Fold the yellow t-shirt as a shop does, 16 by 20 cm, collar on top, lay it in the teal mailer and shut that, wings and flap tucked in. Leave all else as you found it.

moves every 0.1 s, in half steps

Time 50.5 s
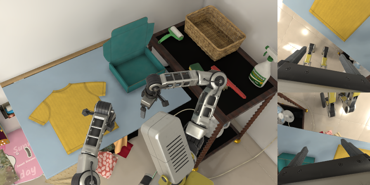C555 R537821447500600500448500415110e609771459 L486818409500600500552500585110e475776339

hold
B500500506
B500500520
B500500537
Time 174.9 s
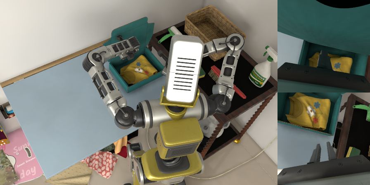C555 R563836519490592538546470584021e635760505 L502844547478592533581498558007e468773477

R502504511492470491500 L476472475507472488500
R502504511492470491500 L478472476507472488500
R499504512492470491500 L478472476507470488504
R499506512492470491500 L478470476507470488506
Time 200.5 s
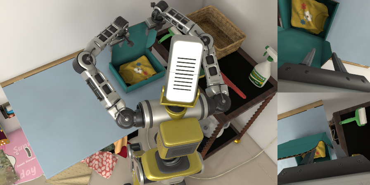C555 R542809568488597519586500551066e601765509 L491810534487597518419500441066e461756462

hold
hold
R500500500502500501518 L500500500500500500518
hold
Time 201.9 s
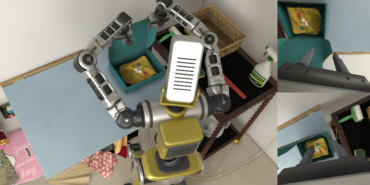C555 R544800567485597521592506540062e604761508 L493799531484597520407492464063e463753460

R511486508499522512500 L506470502496532509500
R516490512498530516496 L505472504497534510496
R524494518500534517500 L507474508497536510500e514486501
R531494526500534517496e536492499 L510474510497536510495
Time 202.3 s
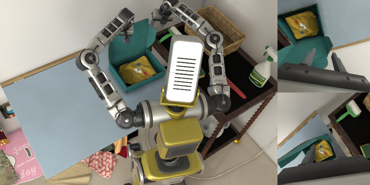C555 R548797570478594525597518516050e610760508 L495792533482596522402483493049e465750461

R536496529498532516500 L513476512496536512500
R536496529499530514500 L516478515496536512496
R524500518500518510500 L518482516497534510500
L518482513497534510496
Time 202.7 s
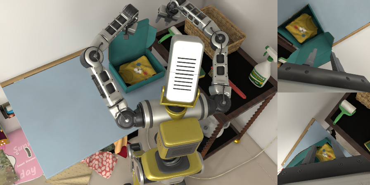C555 R555797575474592528596527499050e617759508 L498787536480595525405475520041e469749463

L518484513497536510500
L518490516497536510500
L518492519496534512500
L519494522496534512500
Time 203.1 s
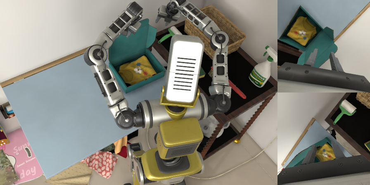C555 R554797575474592528596527499050e617759508 L502784539478594527417468546041e473748466

L518496526497536510500
L517496530497536510496
L518496533497536510500
R502500501 L518496536497534510500
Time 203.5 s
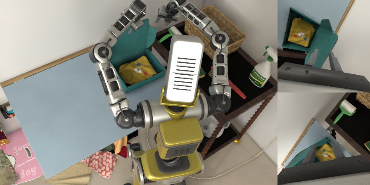C555 R554797575474592528596527499050e617759508 L506784546479593531436463567037e479749470

L517498538497534510500
R500500500 L518498536497532510500
L512500521498520506500
L504500508
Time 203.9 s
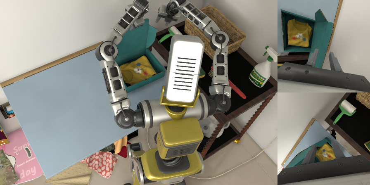C555 R554797575474592528596527499050e617759508 L509783552480592533452462579037e485751474

hold
hold
L495510506494500495500
L489522514484500491496
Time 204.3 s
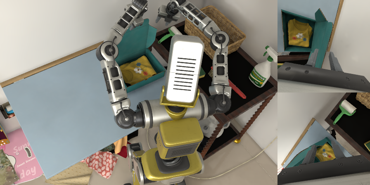C555 R554797575474592528596527499050e617759508 L508785553482594529451465580035e485752475

L491530516481500488500
L495530514481500488492
L497526508483500490500
L496524505484500491488
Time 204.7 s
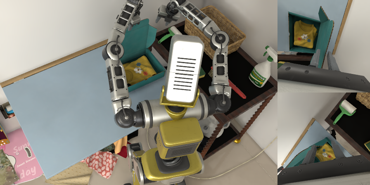C555 R554797575474592528596527499050e617759508 L507791556490598516448481584013e491758481

L499516502
L501508498
L500502497500500500500
hold
